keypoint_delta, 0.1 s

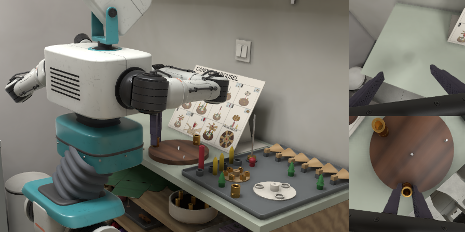R -59 576 1659, 0 100 0, -32 0 -95, 28. L -286 460 1931, 24 87 44, 88 0 -48, 128. Base. Camera 618, 1 28 96, 100 -2 0

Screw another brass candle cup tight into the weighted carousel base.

R500502500501500490499500510 L500500500 B500500500
